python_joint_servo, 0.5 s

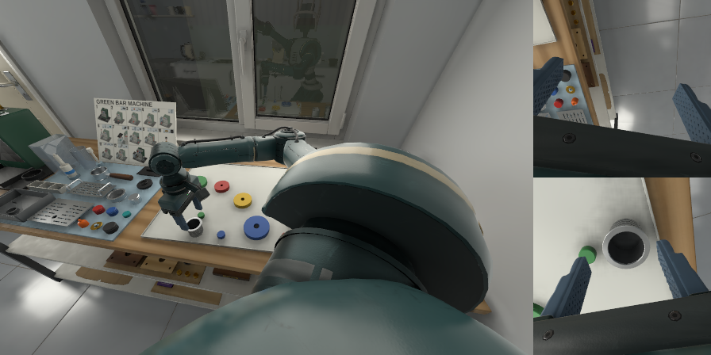R joints 63 54 -68 108 75 -95 34, 436 -250 84, 0 -1 -100, -28 96 -1, 67. L joints 121 13 -99 73 -60 97 -121, 480 31 352, 0 0 -100, 0 100 0, 110. Torso joints 321. Base. Head -60 40. Camera 72 -73 518, 38 -66 -64, -87 -50 0
right.servo_j([1.099, 0.937, -1.180, 1.884, 1.306, -1.660, 0.598])
right.gripper.move(0.067)
left.servo_j([2.116, 0.221, -1.731, 1.269, -1.055, 1.698, -2.103])
left.gripper.move(0.110)
torso.move(0.321)
base.move(0.000, 0.000, 0.000)
head.move(-1.046, 0.699)

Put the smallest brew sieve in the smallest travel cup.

right.servo_j([1.088, 0.928, -1.186, 1.876, 1.291, -1.645, 0.598])
